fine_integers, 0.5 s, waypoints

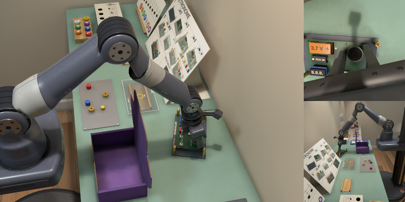R 643 14 42, 25 0 -97, 2 -100 1, 42. Base. Camera 290 -728 1054, 16 68 -71, 98 -21 3
64256,1395,4175,31128,279,3907,4171,0,0,0

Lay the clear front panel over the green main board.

63923,2087,10190,31458,-991,4543,8170,12,0,-2
